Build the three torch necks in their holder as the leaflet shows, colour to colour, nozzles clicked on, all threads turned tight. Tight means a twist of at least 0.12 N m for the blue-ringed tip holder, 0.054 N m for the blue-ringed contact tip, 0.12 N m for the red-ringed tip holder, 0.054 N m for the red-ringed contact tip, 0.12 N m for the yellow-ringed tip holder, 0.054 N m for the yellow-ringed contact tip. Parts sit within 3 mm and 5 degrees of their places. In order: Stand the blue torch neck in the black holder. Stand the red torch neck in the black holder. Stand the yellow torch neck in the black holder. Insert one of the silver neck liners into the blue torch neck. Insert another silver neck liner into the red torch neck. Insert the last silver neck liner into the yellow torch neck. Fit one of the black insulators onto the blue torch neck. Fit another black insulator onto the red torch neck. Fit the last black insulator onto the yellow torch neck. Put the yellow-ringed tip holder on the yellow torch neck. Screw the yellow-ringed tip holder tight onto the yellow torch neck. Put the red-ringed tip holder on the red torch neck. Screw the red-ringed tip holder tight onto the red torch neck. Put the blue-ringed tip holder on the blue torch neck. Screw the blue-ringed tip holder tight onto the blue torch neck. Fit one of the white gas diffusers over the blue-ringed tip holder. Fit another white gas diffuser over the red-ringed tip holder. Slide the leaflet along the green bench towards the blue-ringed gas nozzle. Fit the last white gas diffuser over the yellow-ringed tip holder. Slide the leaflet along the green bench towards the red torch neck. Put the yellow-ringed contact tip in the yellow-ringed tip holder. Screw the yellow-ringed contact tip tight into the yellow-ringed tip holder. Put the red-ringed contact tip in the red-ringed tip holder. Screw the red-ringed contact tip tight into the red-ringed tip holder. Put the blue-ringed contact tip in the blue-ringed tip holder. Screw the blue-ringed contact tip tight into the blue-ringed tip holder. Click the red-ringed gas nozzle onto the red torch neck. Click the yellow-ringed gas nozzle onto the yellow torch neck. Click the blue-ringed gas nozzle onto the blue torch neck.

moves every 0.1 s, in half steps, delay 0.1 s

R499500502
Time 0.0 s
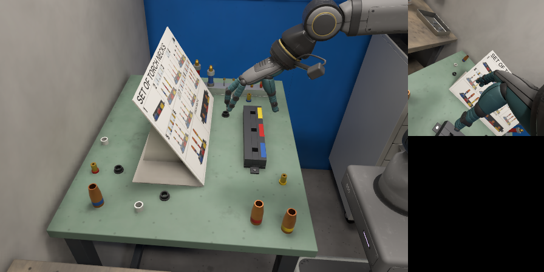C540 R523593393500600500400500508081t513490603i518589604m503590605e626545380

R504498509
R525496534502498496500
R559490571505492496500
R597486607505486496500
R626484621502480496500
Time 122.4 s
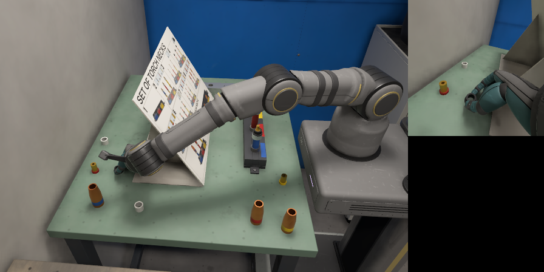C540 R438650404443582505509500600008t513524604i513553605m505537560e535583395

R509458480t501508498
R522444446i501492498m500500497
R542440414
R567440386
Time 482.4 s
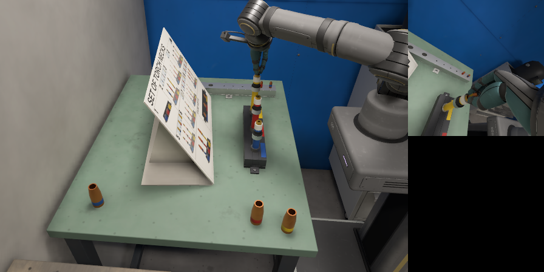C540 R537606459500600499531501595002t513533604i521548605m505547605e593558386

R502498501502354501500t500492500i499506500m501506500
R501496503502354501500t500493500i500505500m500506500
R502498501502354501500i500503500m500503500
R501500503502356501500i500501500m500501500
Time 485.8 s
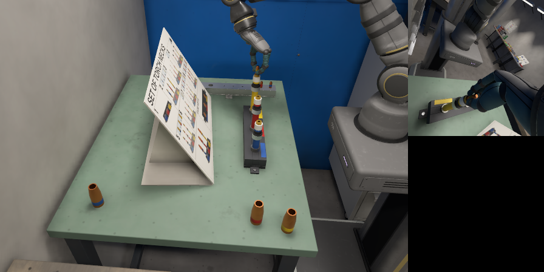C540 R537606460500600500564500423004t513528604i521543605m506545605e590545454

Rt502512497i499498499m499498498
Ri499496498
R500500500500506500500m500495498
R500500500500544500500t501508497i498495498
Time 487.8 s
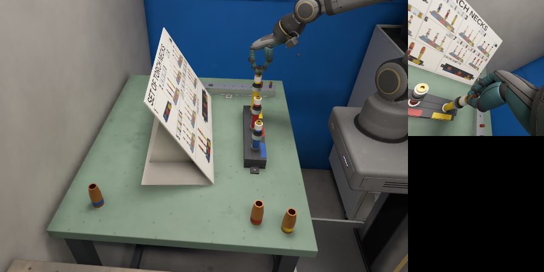C540 R537605459500600499432500573002t513531604i520544605m505547605e622535405

R497504501503644499500
R497506501501646498500
R497506501500644500500
R496504503500644500500
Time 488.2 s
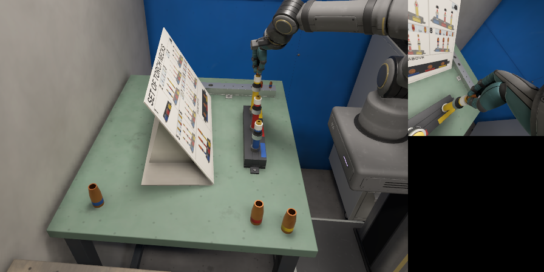C540 R537606459500600500498500600002t512531604i520543605m506547605e602552386

R498502504500644500500
R499500502500616500500
R499500502500572500500
hold
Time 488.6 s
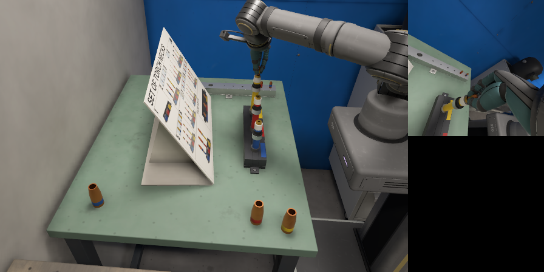C540 R537606459500600501564499577002t512531604i519543605m506547605e585563389

hold
hold
hold
R499500502497452501500t501507498i500498499m499495498
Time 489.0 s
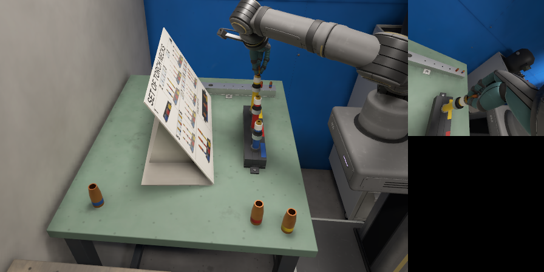C540 R537606459500600501565499576002t512531604i519543605m506547605e584563390

R500498500497406501500t500502500i500499500m500499500
R503498499500368500500t500499500i500501500m500501500e617434466
R503498499500356500500t500499500i500501500m500502500
R502498501502354501500t499498500i500502500m500503500
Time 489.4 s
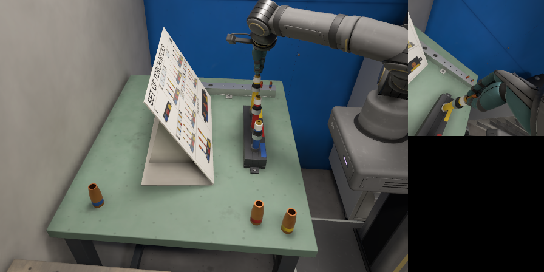C540 R537606459500600500502500600005t512529604i520545606m506548605e598555385

R502498501500352500500t499498500i500502500m500503500
R502498501500352500500t500495500i500507500m500505500
R502500501500354500500t500496500i500508500e614402651
R501506503500362500500t501498500
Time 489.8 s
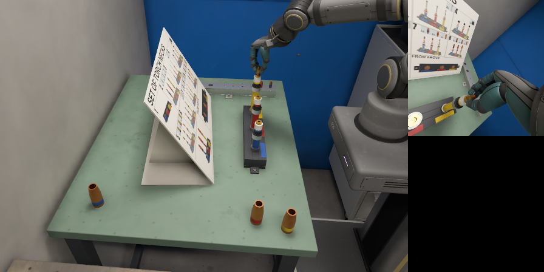C540 R537604459500600500426500568015t512525604i520552606m506553605e620536401

R502510505500370500500i500503500
R501512507501372498500
R499508506501372498500
R497502505502366501500
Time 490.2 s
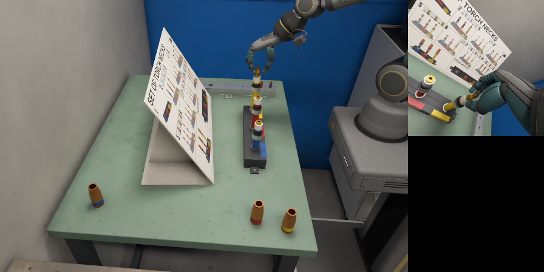C540 R538606459501600500400501501016t513525604i520553606m505554605e626530423

R497498505501362503500
R497498505499358502500
R498498504499356502500
R498498504498354499500
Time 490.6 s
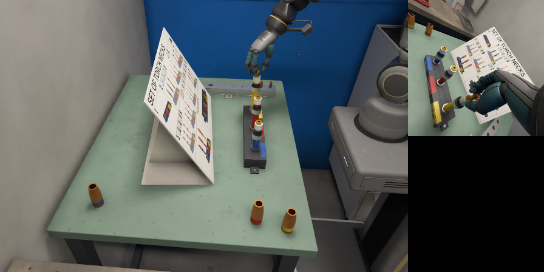C540 R537606460500600501423501436016t513525604i520553606m505554605e615531437

R498498504498354499500e414540587
R498498504498354499500
R498498504498356499500
R499498502500356500500
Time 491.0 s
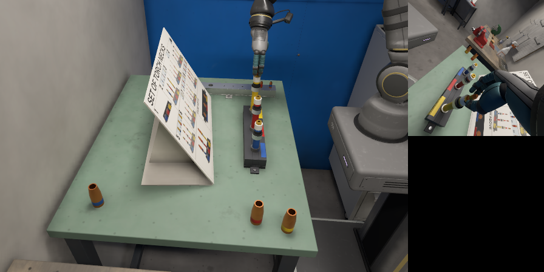C540 R537606460500600500506500400016t513525604i520553606m505554605e601538450

R497500501500358500500
R497498501501382498500
R497498501501426498500
hold
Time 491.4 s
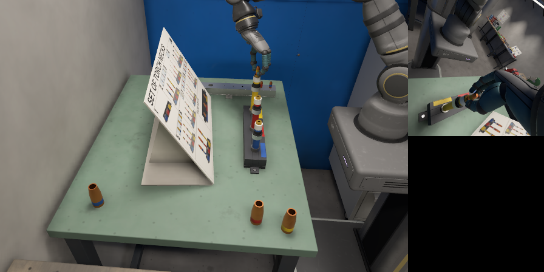C540 R537606460500600500561500421016t513525604i520553606m505554605e591545454

hold
R500500500500498500500
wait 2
Rt500502500i500496500m500497500
Rt500505500i500494500m500495500
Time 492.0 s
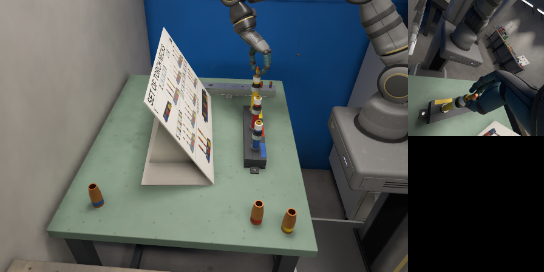C540 R537606460500600500564500423015t513525604i520553606m505553605e590545454

Ri500494500m500495500
Rt500504500i500494500m500495500
Rt500504500i500494500m500495500
Rt500504500i500494499m500495500
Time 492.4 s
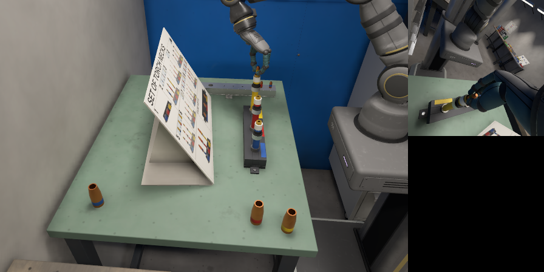C540 R537606460500600500564500423004t513530605i521546606m506547606e590545454

Rt500501499i499497498m500499499
Rt501506498i499497498m500498498
Rt501510496i498496498m499496497
Rt501511496
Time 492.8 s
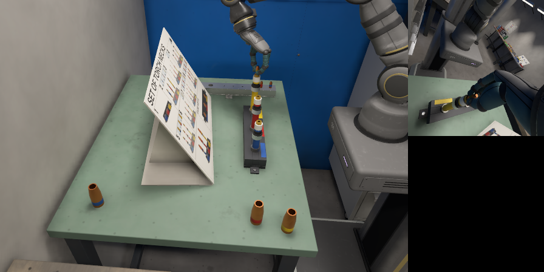C540 R537606460500600500564500423003t513530604i520545605m506546605e590545454

R500498500500508500500i498495499
R502498501500546500500t501509497i499494498m500495498
R502498501500590500500
R504498502500624500500
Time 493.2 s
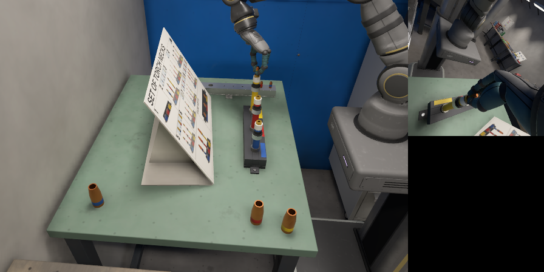C540 R537606460500600500547500412001t512531604i520544605m505546605e593544454

R502498501500640500500
R502498501500644500500
R502498501499646502500
R502498501499646502500
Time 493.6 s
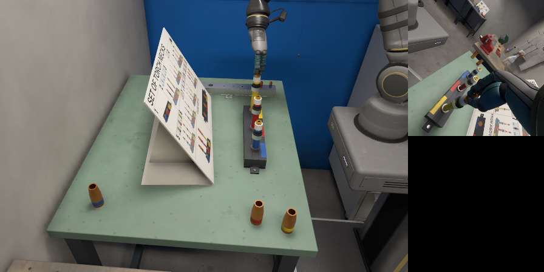C540 R537606460501600500470501405001t512531604i521543605m505546605e605535447

R502498501499646502500
R502498501500646500500
R503498499500644500500
R503498499500642500500
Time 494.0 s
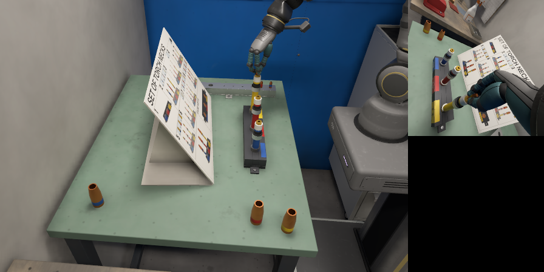C540 R537606460501600500406501467001t512531604i521543605m505546605e619530433

R501498498501640503500e560500407
R498498499501636503500
R496496498503630504500e503518386
R495496497502630501500t503509497i498496498m499494497
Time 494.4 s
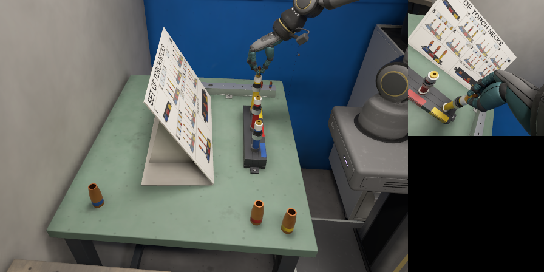C540 R537605459500600499409501542001t512531604i521543605m505546605e626531418

R496496498502636501500
R496500500503642499500e403586340
R496504503503644499500
R496506503501646498500
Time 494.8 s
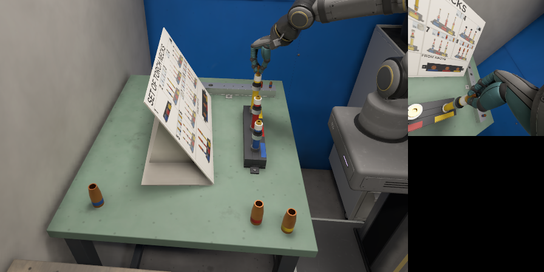C540 R537605459500600500467500594001t512531604i520544605m504546605e614542393

R497504501500646500500
R499502502500646500500
R499500502500644500500
R498500504500614500500
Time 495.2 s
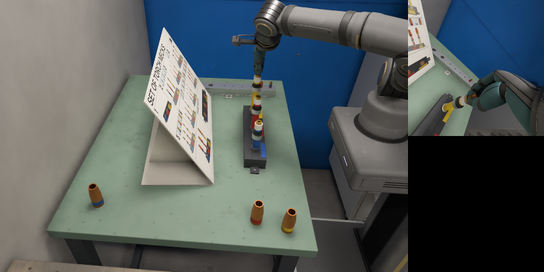C540 R537606459500600500547500588001t512531604i520544605m504546605e592558386

R498498504500570500500
hold
hold
hold
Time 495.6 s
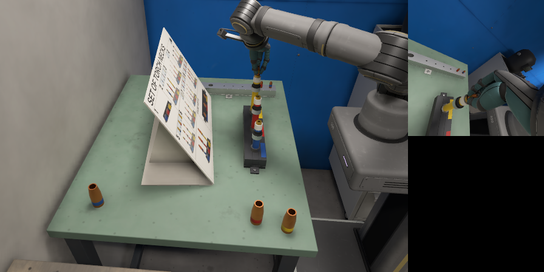C540 R537606459500600500565500576001t512531604i520544605m504546605e584563390

R502498501500492500500m500496498
R502498501500454500500t501504499i499498499m500498499
R502498501500410500500t500499500i500501500m500501500
R502498501498374499500
